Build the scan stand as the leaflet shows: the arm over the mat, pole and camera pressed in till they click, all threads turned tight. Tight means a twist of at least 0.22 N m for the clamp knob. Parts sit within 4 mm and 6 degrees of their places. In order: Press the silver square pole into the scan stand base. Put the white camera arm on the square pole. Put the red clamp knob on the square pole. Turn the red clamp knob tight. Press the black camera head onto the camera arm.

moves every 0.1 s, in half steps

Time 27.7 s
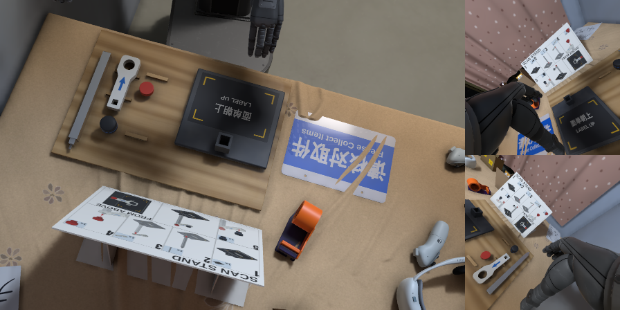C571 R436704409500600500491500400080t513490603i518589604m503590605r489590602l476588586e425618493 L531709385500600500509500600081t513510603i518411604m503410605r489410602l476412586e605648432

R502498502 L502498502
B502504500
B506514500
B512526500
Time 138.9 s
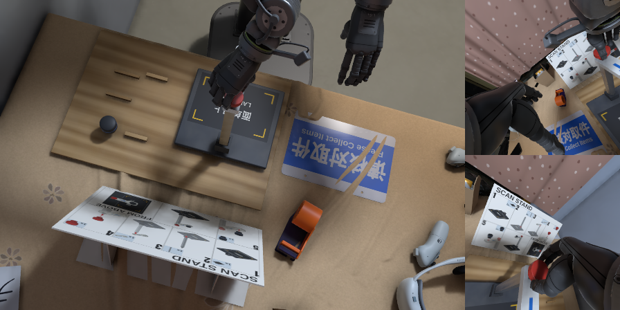C571 R520707346500600501423501437031t511517604i517560605m503560605r489555602l477557592e491633417 L572692362500600500509500600081t513510603i518411604m503410605r489410602l476412586e646631408

R500498502500620502500e628506468
R502496502498590502500t506524493e612498479
R502494500498550502500
hold
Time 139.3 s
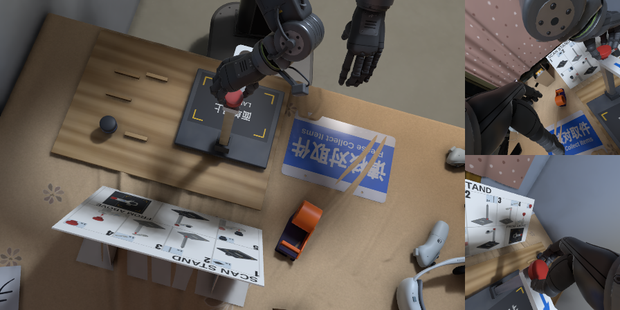C571 R520707347500600500402500480031t511518604i517561606m503561606r489555602l477557592e508633413 L572692362500600500509500600081t513510603i518411604m503410605r489410602l476412586e646631408

R500496500
hold
R500498502
hold
R500498502
hold
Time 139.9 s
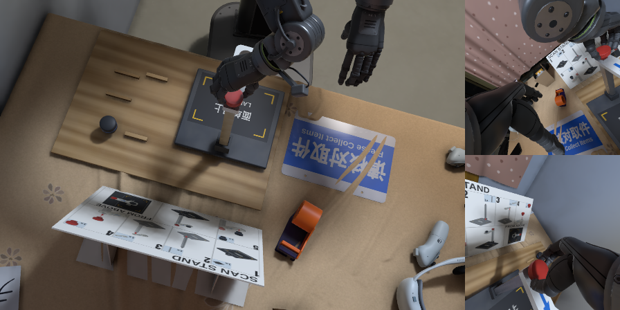C571 R520707347500600500402500481031t511517604i517561606m503560605r489555602l477557592e509633413 L572692362500600500509500600081t513510603i518411604m503410605r489410602l476412586e646631408

hold
R500498502500490500500t503512498i500493499m500496499
R500496502500474500500t499500500i500499500m500499500
R500498502500438500500t500499500i500501500m500501500r500501500l500501500
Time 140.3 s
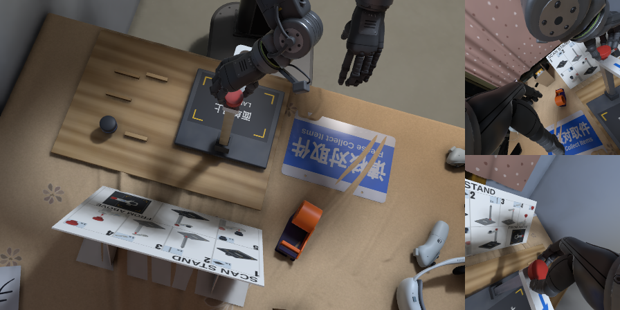C571 R520707347500600500404500471033t511516604i517562606m503561606r489555602l477557592e508632413 L572692362500600500509500600081t513510603i518411604m503410605r489410602l476412586e646631408

R500498502500404500500t499499500i500501500m500502500r500502500l500502500e410486523
R500500504502382498500t500499500i500502500m500503500r500503500l500503500e378504530
R500498504500374498500t500498500i500503500m500503500r500504500l500504500e358536536
R498498504500370498500t500496500i500504500m500503500r500504500l500504500e361556540
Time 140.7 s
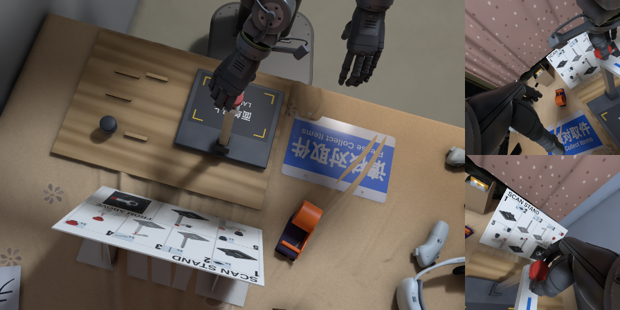C571 R521707347500600501447501415038t512514604i517565606m503564606r489559602l477561592e489632418 L572692362500600500509500600081t513510603i518411604m503410605r489410602l476412586e646631408

R498496504498370498500t500497500i500502500r500506500l500506500
R498496502498372498500t501499500r500507500l500507500
R498498502500374498500t501501500
R498498502500378498500i500499499l500502499
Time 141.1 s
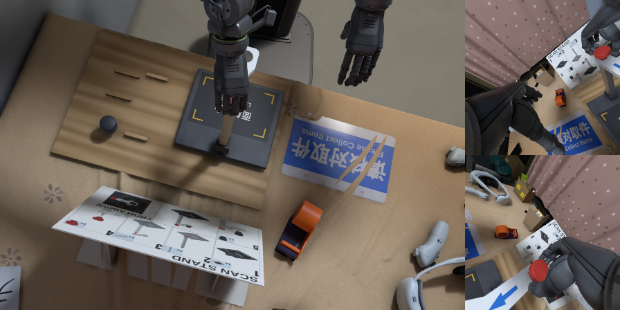C571 R520707347499600502515502401041t512512604i517566606m503566606r489565602l477567592e471639425 L572692362500600500509500600081t513510603i518411604m503410605r489410602l476412586e646631408

R498496500498384496500
R498498500498382496500
R498500502498378496500m501499499
R500500504500374496500e549570459
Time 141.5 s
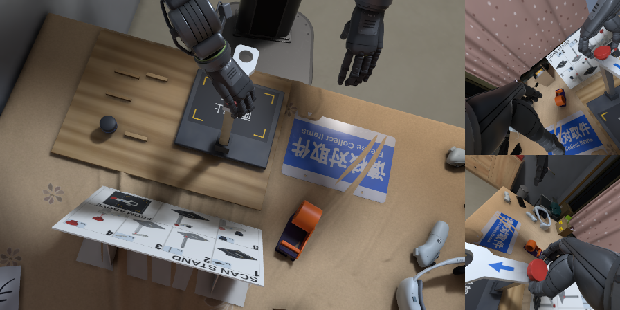C571 R519707347498600500583502445040t512513604i517565605m503565605r489566602l477568591e468652425 L572692362500600500509500600081t513510603i518411604m503410605r489410602l476412586e646631408

R504500504500372496500e583544443
R506498506500402496500
R506496506500446496500
R504496506
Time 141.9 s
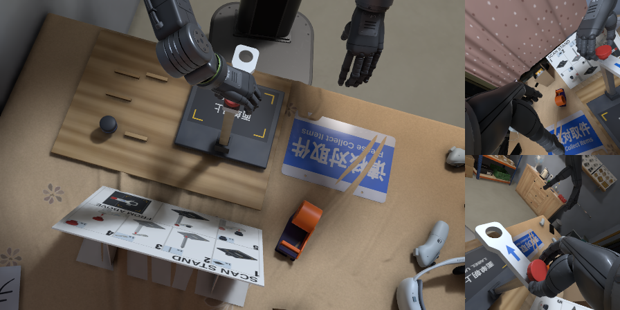C571 R520707347500600499600500493040t512513604i517566605m504565605r489566602l477568591e479657418 L572692361500600500509500600081t513510603i518411604m503410605r489410602l476412586e646631408

hold
hold
hold
hold
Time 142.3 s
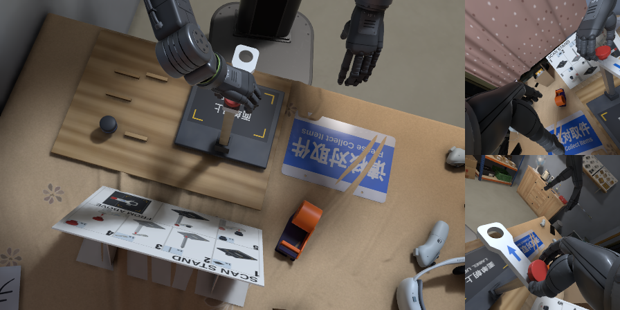C571 R520707347500600500600500495040t512513604i517566605m504565605r489566602l477568591e480657417 L572692362500600500509500600081t513510603i518411604m503410605r489410602l476412586e646631408

hold
R502500502
hold
hold
hold
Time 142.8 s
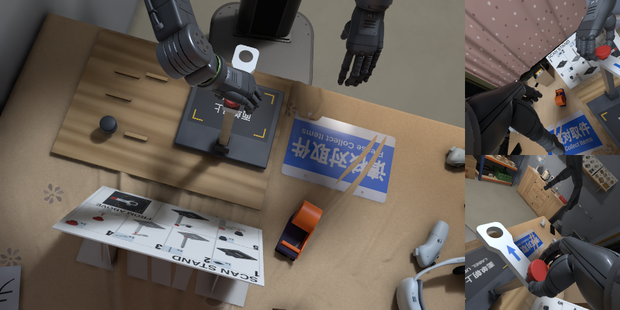C571 R520707347500600500600500494040t512513604i517566605m504565605r489566602l477568591e480658417 L572692362500600500509500600081t513510603i518411604m503410605r489410602l476412586e646631408

R500498504500504500500t500504500i500497500m500497500r500496500l500495500
R502498506500516500500t500505500i500496500m500496500r500495500l500493500
R502498506500546500500i500496500m500496500r500495500
R502498504500578500500t500499500i500496500m500496500r500494500l500494500
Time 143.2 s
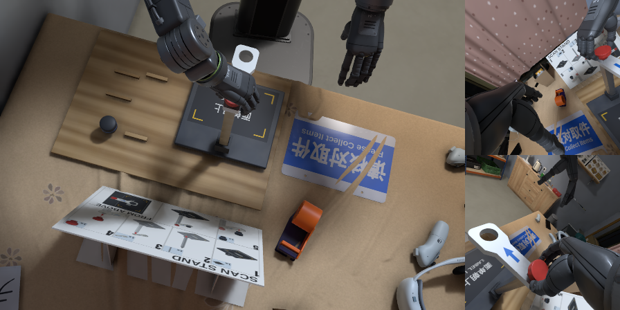C571 R520707347499600500597501477034t511515604i517562605m504561605r489561602l477561591e477657419 L572692362500600500509500600081t513510603i518411604m503410605r489410602l476412586e646631408

R502498504500604500500t501499500i500501500m500496500r500494500l500495500e439452545
R504498504498618500500t502506499i500499500m499500500r500497500l500499500
R504496504498620498500t502516497i500495499m500498499
R504496502498614498500t503523494i500489498m500495498e510420508
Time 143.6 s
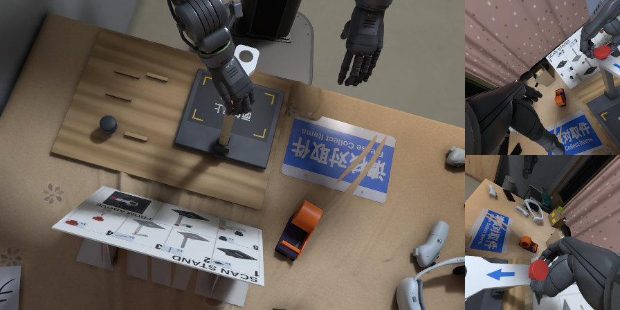C571 R520708347499600501566502425033t511516604i517562605m503561605r489557602l477558591e468646426 L572692362500600500509500600081t513510603i518411604m503410605r489410602l476412586e646631408

R504496502498614498500t503523494i500488498m500493498e522452494
R506496498498620500500i500486497m500491497r500499500l500499500
R504496496496626502500i499486497
R504494496496630502500t505522494
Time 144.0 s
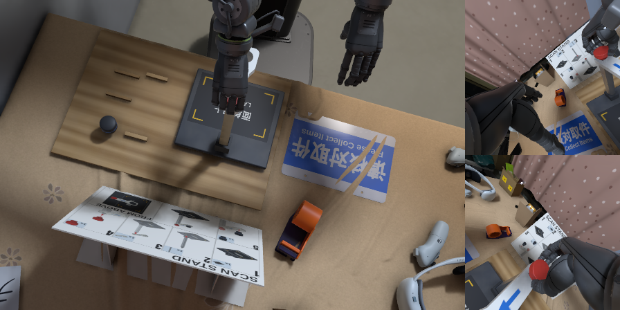C571 R520708347501600502488502401031t510518604i518561605m503561605r489556602l477558591e474638424 L572692362500600500509500600081t513510603i518411604m503410605r489410602l476412586e646631408

R502496496496630504500e591490451
R502496498498632504500e605492451
R500496500498632504500e625486454
R500496500500630504500e639488460
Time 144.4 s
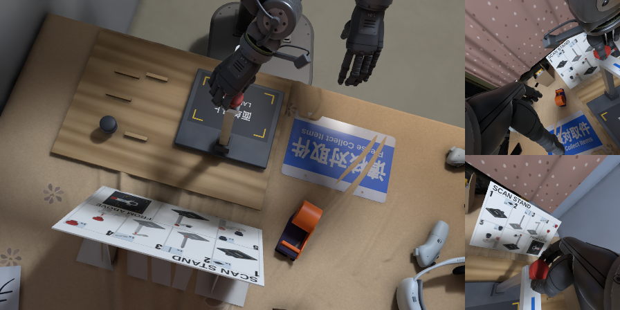C571 R520708346501600501420501440031t511517604i517561605m503560605r489556602l477558591e490636416 L572692362500600500509500600081t513510603i518411604m503410605r489410602l476412586e646631408

R500494500500602504500e622488474
R502494500498558504500
hold
hold
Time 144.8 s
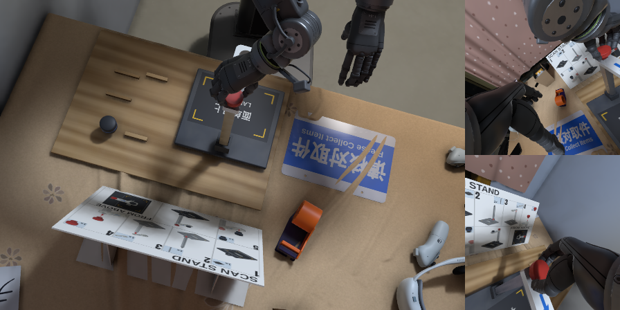C571 R520708346500600500404500472031t510518604i517561605m503561605r489556602l477558591e505634413 L572692362500600500509500600081t513510603i518411604m503410605r489410602l476412586e646631408

R500494502500502500500
hold
hold
R500494500500498502500t506522494m501492498
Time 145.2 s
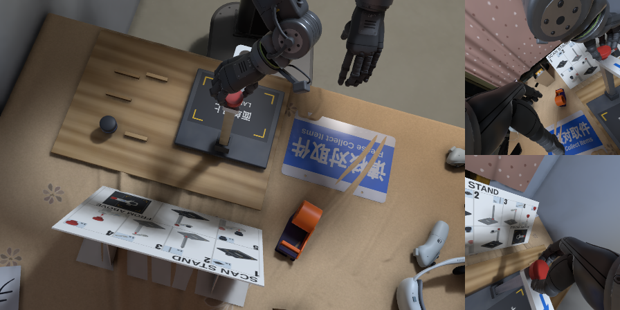C571 R520708346500600501404500472031t510518604i517561605m503561605r489556602l477558591e505634413 L572692362500600500509500600081t513510603i518411604m503410605r489410602l476412586e646631408

R500496502498488502500t503511498i500494499m500496499
R500496502498472500500t499500500i500501500m500500499
R500496502500438500500t500499500m500501500r500501500l500501500
R500498502502404500500t499499500i500501500m500502500r500502500l500502500e416486527
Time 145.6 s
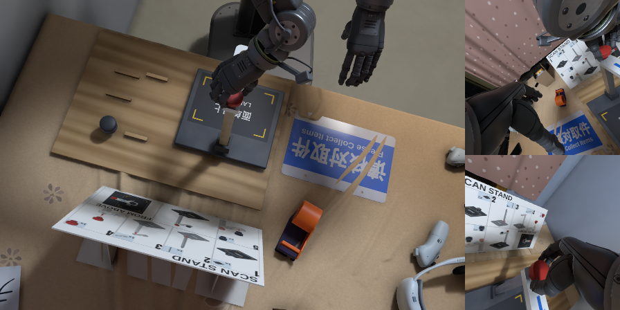C571 R520708346500600500410500456034t511516604i518563605m502562605r489556602l477558591e502632414 L572692362500600500509500600081t513510603i518411604m503410605r489410602l476412586e646631408

R500498504502382500500t500498500i500502500m500502500r500503500l500503500e382514532
R498498506500374498500t499497500i500503500m500503500r500504500l500504500
R496496504498372498500i500502500
R498496504498372498500t500498500m500501500r500505500l500505500
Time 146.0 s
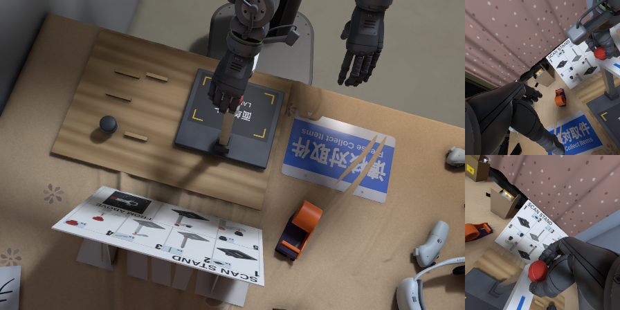C571 R520707346499600501474501403040t510513604i518565605m503565605r489561602l477563591e481634421 L572692362500600500509500600081t513510603i518411604m503410605r489410602l476412586e646631408

R500498504500376498500r500506500l500505500
R500498504500382498500t502500500m501500500
R500498500498388498500
R498498500498392498500e474564504
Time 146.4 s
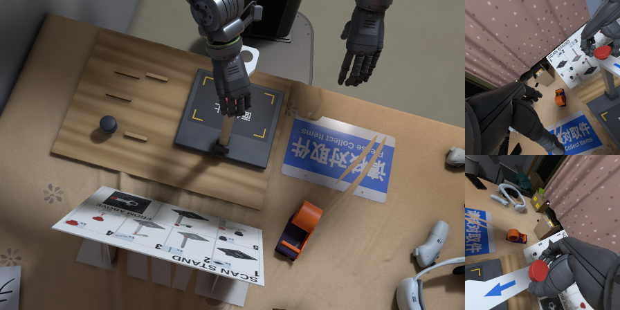C571 R520707347498600501545502411040t512512604i518565605m503565605r489566602l477567591e470640426 L572692362500600500509500600081t513510603i518411604m503410605r489410602l476412586e646631408

R498498500498390496500t501501500
R498498502500384496500
R500498502500376496500
R502498504500372496500e585556441
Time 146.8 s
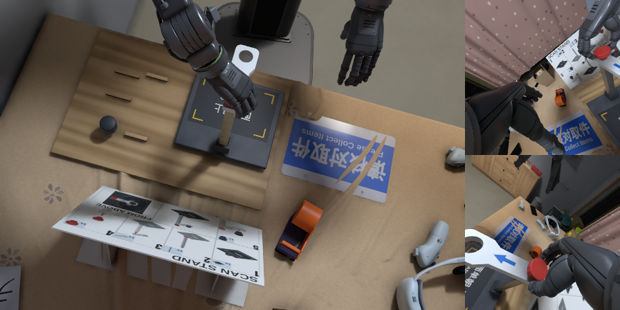C571 R519707346498600500593502463040t513513604i517565605m504565605r489566602l477567591e471654423 L572692362500600500509500600081t513510603i518411604m503410605r489410602l476412586e646631408

R506498506500386496500
R508498508500428496500
R506498508502468498500
hold
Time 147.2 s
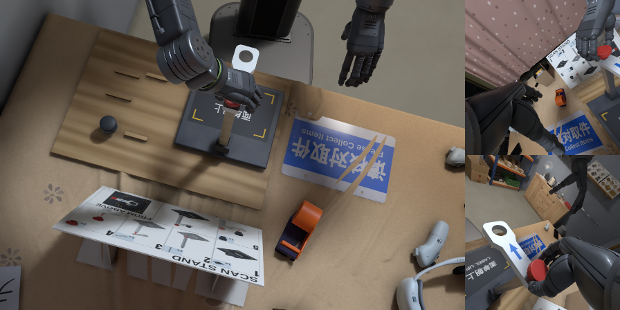C571 R520707347500600500600500504039t513513604i517565605m504565605r489566602l477567591e483658416 L572692362500600500509500600081t513510603i518411604m503410605r489410602l476412586e646631408

hold
hold
R502498504500506500500t500504500i500496500m500496500r500495500l500494500
R502498504500516500500t500505500i500495500m500495500
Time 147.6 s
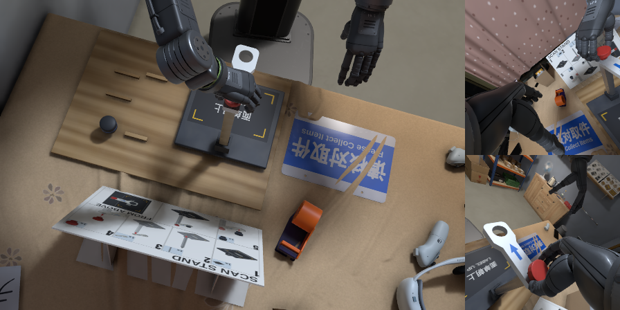C571 R520707347500600500600500502036t513515604i517563605m504563605r489563602l477564591e484658416 L572692362500600500509500600081t513510603i518411604m503410605r489410602l476412586e646631408

R502498504500546500500i500495500m500495500r500495500l500494500
R502498504500578502500t500499500i501500500m500495500r500494500l500494500e429478541 Le498504498
R502498506498606502500i500501500m500495500r500494500
R502498506498620500500t502505500i500497500m500499500e439440545
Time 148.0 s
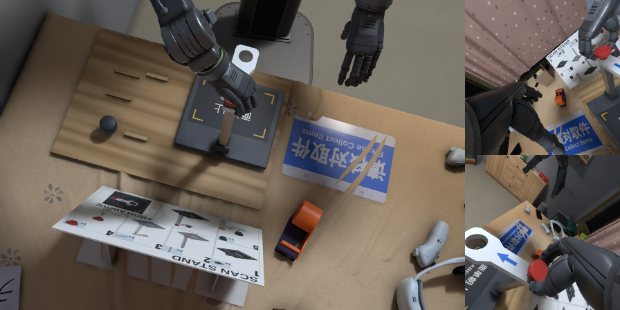C571 R520707347498600501589502454035t512514605i518563605m503560606r489556602l477557591e473654422 L572692362500600500509500600081t513510603i518411604m503410605r489410602l476412586e646631408

R504498504496620498500t502516498i499492499m500497499
R504498502496614496500t502523494i499487497m500494497
R504498502498608496500t503524493i499487497m500492497
R504498500498606498500t503525493i500485496m500490497r500499500l500499500e528456490
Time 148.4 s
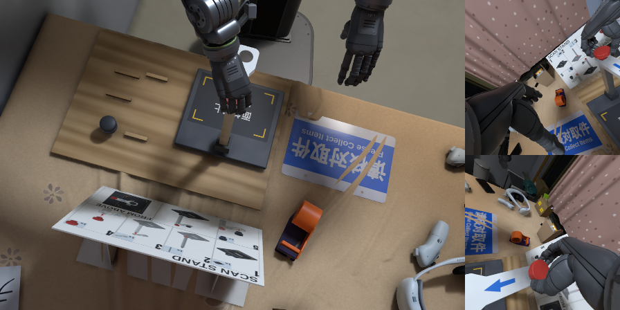C571 R520708347500600501538501407031t511518604i518561605m503561605r489555602l477557591e470640426 L572692362500600500509500600081t513510603i518411604m503410605r489410602l476412586e646631408

R504498500498610500500t504524493r500498500
R504496498498618502500i499485496
R502496498498626502500
R502496498498630502500e593492451
